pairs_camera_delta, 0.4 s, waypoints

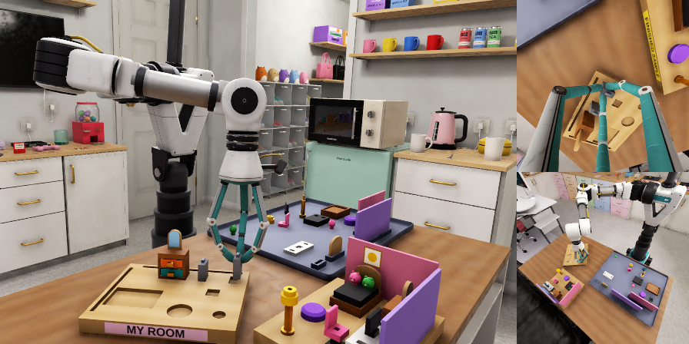R -37 159 748, -4 99 15, -11 14 -98, 9, tips 0 -8 198, 11 6 199, -11 7 199. Base. Camera 374, 3 -98 -20

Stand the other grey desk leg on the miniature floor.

position x=-6 y=+2 z=-2 rotation rx=+0.9 ry=-0.2 rz=-0.2 grip=-9 thumb thumb_x=+0 thumb_y=+1 thumb_z=+0 index index_x=-11 index_y=-2 index_z=-3 middle middle_x=+12 middle_y=-3 middle_z=-4 | base forward=+0 left=+0 turn_left=+0.0
